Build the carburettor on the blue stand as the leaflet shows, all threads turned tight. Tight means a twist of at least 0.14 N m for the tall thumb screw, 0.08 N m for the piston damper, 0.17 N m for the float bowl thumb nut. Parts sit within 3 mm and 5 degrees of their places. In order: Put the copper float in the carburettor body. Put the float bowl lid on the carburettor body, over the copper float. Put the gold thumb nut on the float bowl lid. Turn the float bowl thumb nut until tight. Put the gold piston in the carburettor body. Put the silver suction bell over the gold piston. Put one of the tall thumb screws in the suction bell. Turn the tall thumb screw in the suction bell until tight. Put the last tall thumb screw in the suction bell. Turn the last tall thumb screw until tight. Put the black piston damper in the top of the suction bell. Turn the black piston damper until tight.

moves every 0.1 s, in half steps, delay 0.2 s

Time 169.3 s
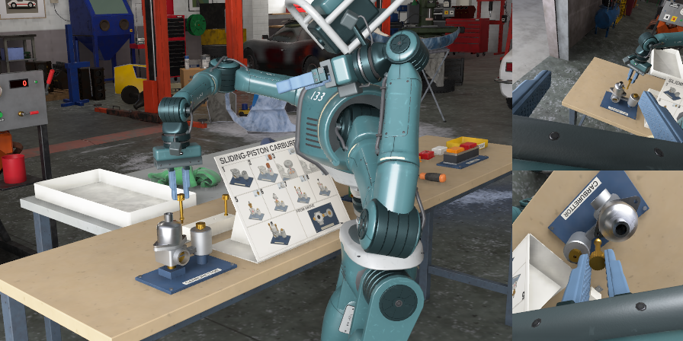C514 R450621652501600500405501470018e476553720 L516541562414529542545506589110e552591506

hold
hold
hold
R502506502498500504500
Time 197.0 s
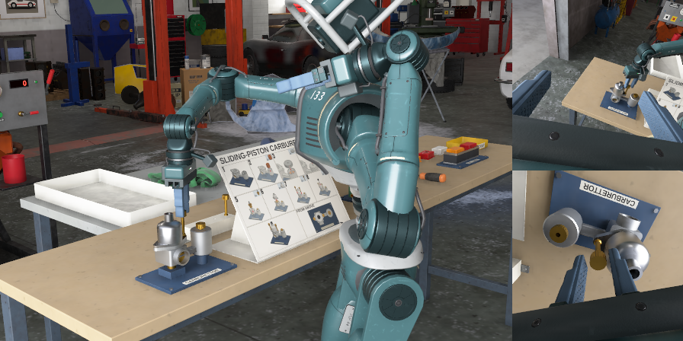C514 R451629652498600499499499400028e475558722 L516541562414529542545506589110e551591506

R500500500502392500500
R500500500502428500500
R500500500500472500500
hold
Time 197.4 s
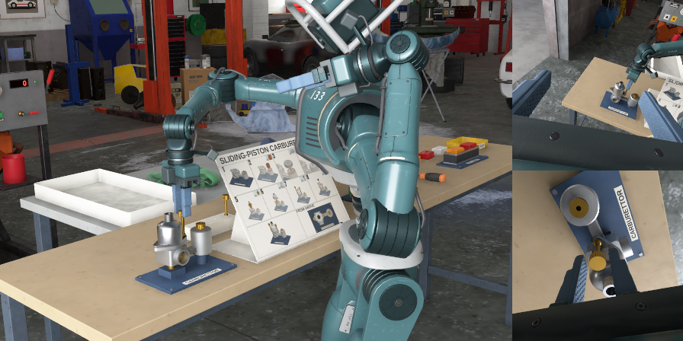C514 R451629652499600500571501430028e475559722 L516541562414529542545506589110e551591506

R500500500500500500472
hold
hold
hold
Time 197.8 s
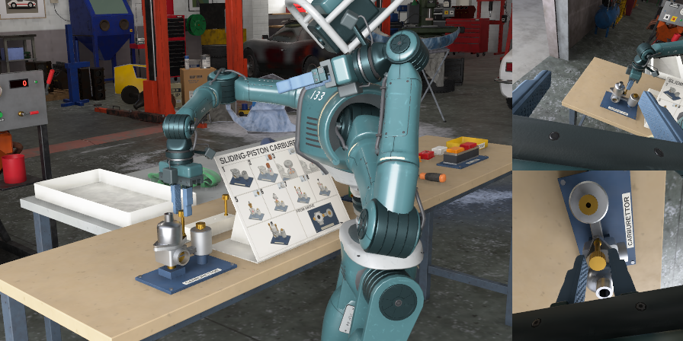C514 R451629652499600500575501434019e475559722 L516541562414529542545506589110e551591506

R500500500500502500500e500492498
R500500500500536500500
R500500500500578500500
R500500500500600500500
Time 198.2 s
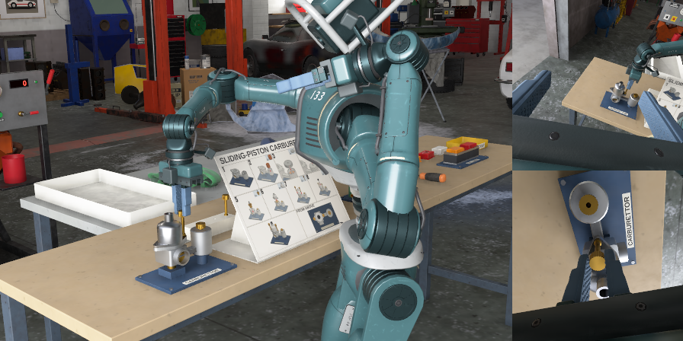C514 R451629652499600500572501431018e475558722 L516541562414529542545506589110e551591506

R500500500500606500500
R500500500500606500500e500492498
R500500500498606500500
R500500500498606500500
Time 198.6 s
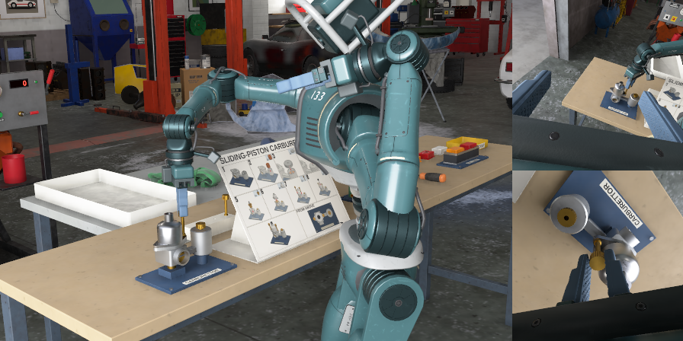C514 R451629652499600500506500400018e475558721 L516541562414529542545506589110e551591506

R500500502498606500500
R500500502498606500500
R500500502500606500500e500492498
R500500502500606500500
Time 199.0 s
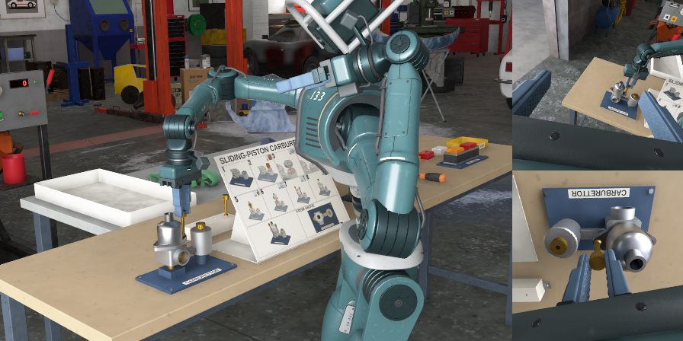C514 R451629652499600499432499426018e475557721 L516541562414529542545506589110e551591506

R500500502500606500500
R500500502500606500500
R502500502498606500500e502492502
R502500502498606500500
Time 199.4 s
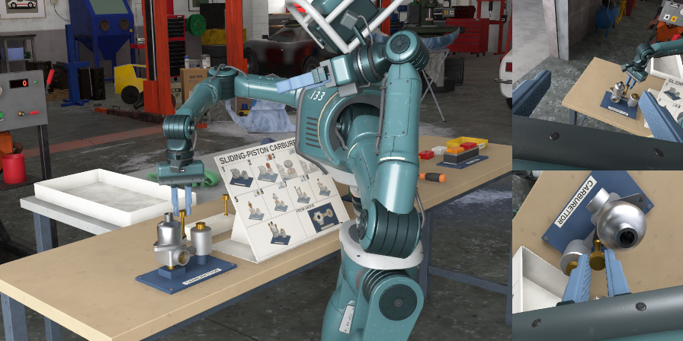C514 R450629652498600500400498498018e475556721 L516541562414529542545506589110e551591506

R502500502500606498500
R502500502500606498500
R502500502500606498500e500490496
R504500502500606498500
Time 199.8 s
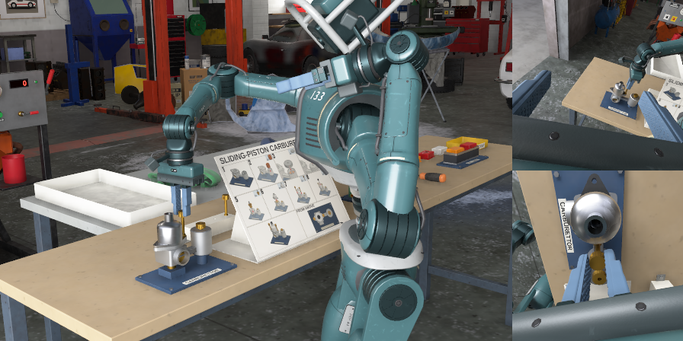C514 R450629652498600499429499570018e475555721 L516541562414529542545506589110e551591506

R504500502498606498500
R504500502498606498500
R504500500498606498500
R504500500500606498500e500488496
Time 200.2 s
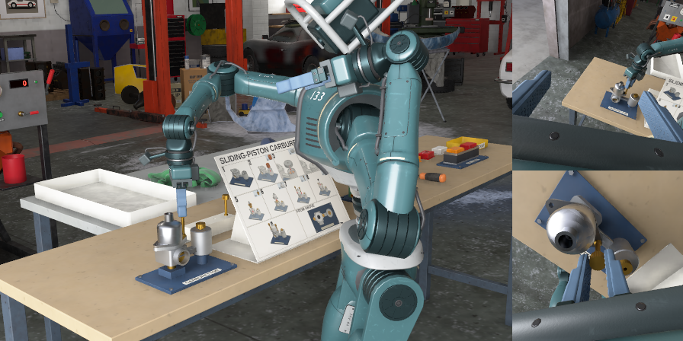C514 R450629652498600499501501600018e475553720 L516541562414529542545506589110e551591506

R504500500498602498500
R504500500498570500500
R502500500500528500500
hold
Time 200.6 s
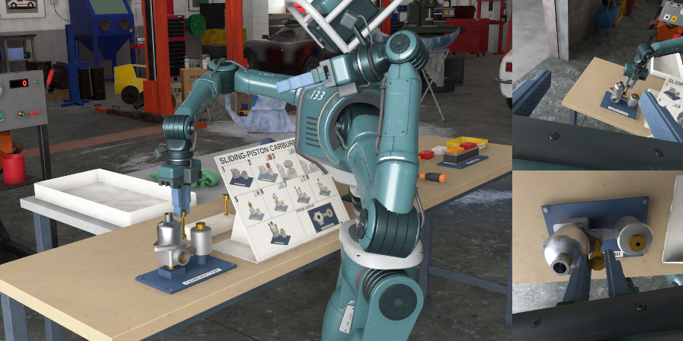C514 R450629652498600500570501572018e475552720 L516541562414529542545506589110e551591506

R502500500500500500500
hold
R502500500500500500510
hold
hold
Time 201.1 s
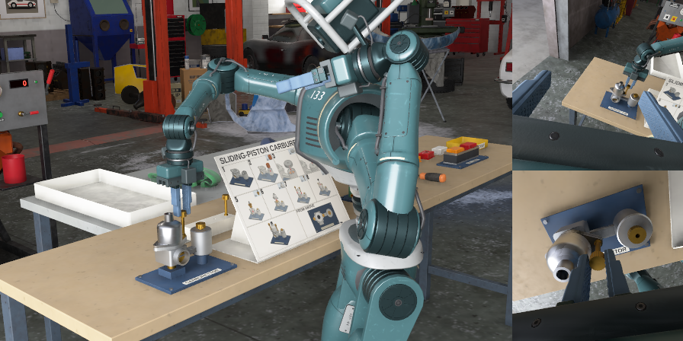C514 R450629652498600500574501567018e475551719 L516541562414529542545506589110e551591506

hold
R500500500500496500500
R500500500500470500500
R500500500500434500500
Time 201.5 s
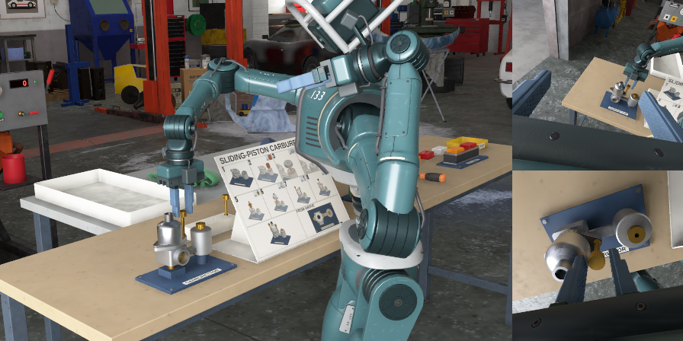C514 R451629652498600500574501568028e475551719 L516541562414529542545506589110e551591506

R500500500500416500500
R500500500500412500500
R500500500500412500500
R500500500500410500500e500502500
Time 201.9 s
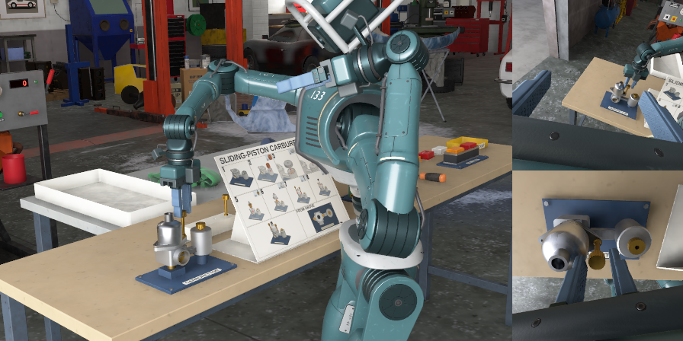C514 R451629652498600499533501594028e475553720 L516541562414529542545506589110e551591506

R500500500500410500500
R500500500500414500500
R500500500500442500500
R500500500500478502500
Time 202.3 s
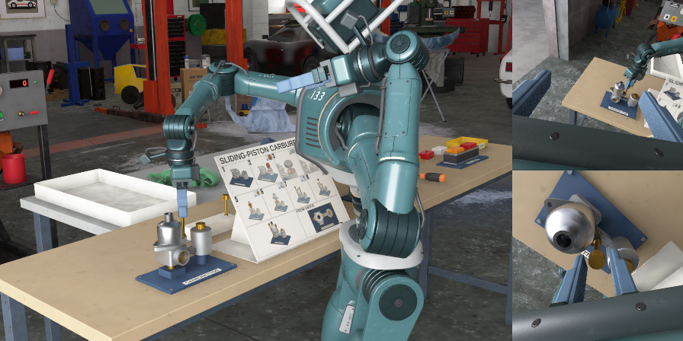C514 R451629652499600499467500594028e475554720 L516541562414529542545506589110e551591506

hold
R500500500500500500471
hold
hold
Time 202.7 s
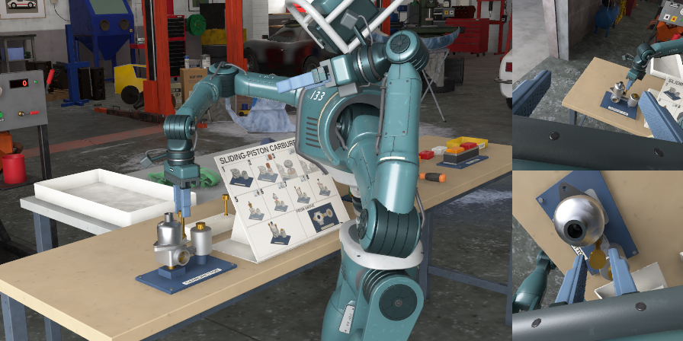C514 R451629652498600499451500587028e475555721 L516541562414529542545506589110e551591506

hold
R500500500500504500500
R500500500500534500500
R500500500500574500500
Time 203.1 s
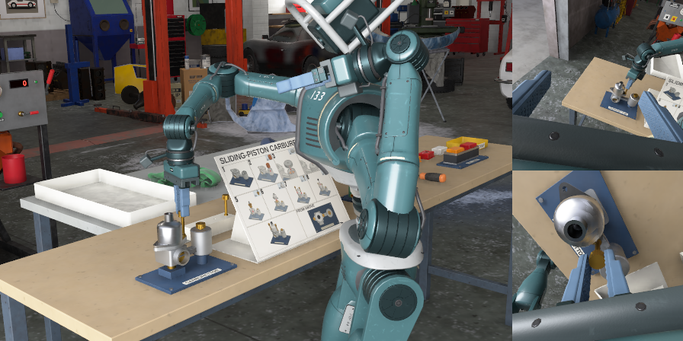C514 R451629652498600499451500587018e475555721 L516541562414529542545506589110e551591506

R500500500500596500500e500490496
R500500500500600500500
R500500500500600498500
R500500502498600498500
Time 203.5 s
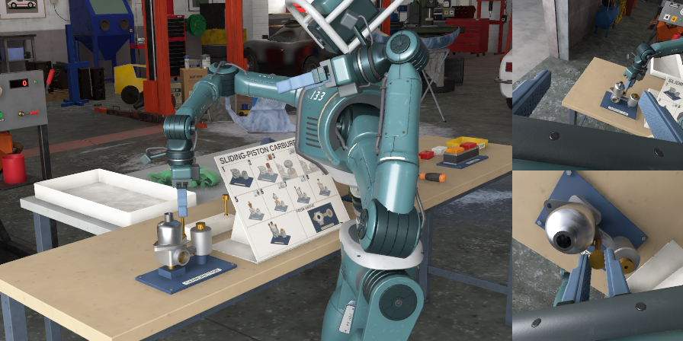C514 R451629652498600500504501600018e475553720 L516541562414529542545506589110e551591506

R500500502500602500500e502488500
R500500502500604500500
R500500502500602500500
R500500502500600500500
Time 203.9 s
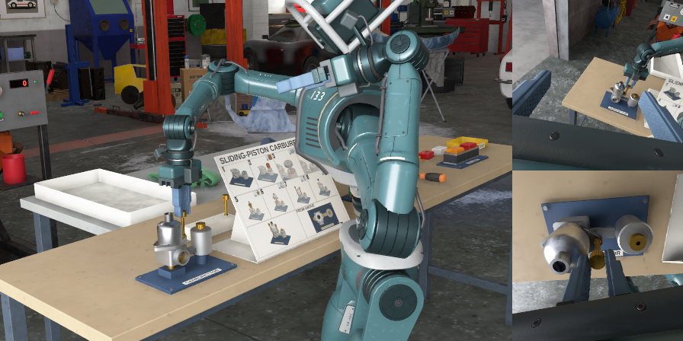C514 R451629652498600499571502570019e476552720 L516541562414529542545506589110e551591506

R502500500500568498500
R502500500500528498500
R502500500500508500500
hold
